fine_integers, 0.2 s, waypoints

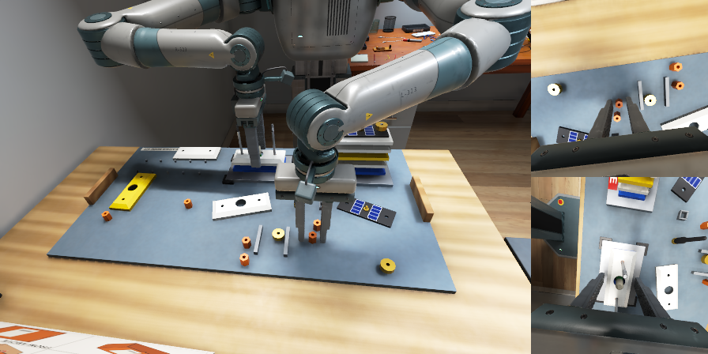R 471 -161 928, 0 0 -100, 100 0 0, 70. L 696 -14 891, 0 -1 -100, 1 -100 1, 31. Base. Camera 1049 -15 1344, -75 -17 -64, -15 98 -9
47145,-16072,92819,22180,22231,53,7013,69630,-1447,89094,31363,158,31,3106,0,0,0

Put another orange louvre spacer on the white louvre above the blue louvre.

47315,-16086,98283,22238,22192,45,7013,69630,-1453,89114,31362,156,36,3106,-2,2,-3
